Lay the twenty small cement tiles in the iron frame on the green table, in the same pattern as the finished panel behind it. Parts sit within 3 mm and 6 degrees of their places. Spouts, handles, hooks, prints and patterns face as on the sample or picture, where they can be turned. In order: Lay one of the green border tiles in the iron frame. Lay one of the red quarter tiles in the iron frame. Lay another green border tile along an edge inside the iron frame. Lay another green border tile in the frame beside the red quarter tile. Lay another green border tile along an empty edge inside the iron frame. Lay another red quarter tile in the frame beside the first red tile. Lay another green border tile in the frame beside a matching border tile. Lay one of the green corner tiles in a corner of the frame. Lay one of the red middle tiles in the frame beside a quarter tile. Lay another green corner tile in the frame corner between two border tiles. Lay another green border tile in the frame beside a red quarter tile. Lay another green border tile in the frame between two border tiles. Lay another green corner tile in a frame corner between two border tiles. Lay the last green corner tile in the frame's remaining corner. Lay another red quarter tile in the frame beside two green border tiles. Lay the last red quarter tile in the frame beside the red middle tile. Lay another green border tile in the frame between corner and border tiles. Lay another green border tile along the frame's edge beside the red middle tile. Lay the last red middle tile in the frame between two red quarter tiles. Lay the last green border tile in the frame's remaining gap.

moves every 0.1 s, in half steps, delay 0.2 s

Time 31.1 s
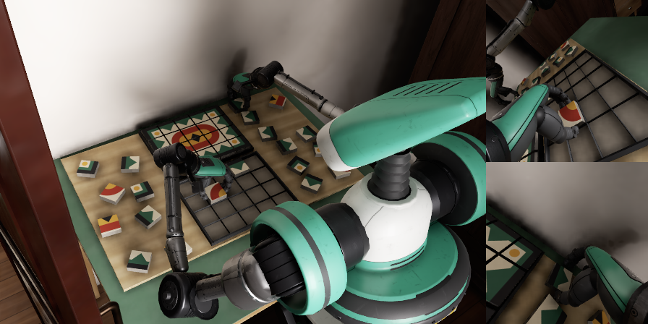C546 R513761563495600505445493583057t515511625i524583625m506583625r490540566l478539560e590707482 L496760465507600504416508447044t515484625i524424625m506424625r490458556l478458551e486740377

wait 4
Rt500505500i500495500m500495500 Lt500489498i500505499m500505499
Lt499500500i500501500m500501500
Ri500495500m500495500 Lt500501500i500499500m500499500
Rt500504500i500495500m500495500 Lt500501500i500498500m500498500
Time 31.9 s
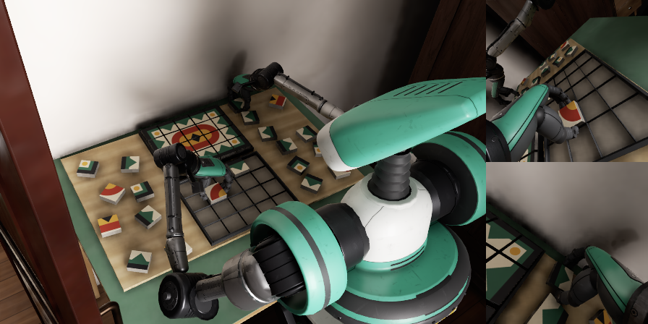C546 R513761563495600505445493583054t515512625i524581625m506581625r490540566l478539560e589707482 L496759465507600504416508447045t515484624i524424625m506424625r490458556l478458551e486740377

Rt500504500i500495500m500495500 L500500500t500501500i500497500m500497500
Rt500499500i500495500m500495500 Lt500502500i500497500m500497500
Rt500507499i500498499m500498499r500500499l501500499 Lt500504500i500495500m500496500r500500503l501502502
Rt501516498i499495499m500496499r500500497l501501498 Lt500503500r500501504l500501503
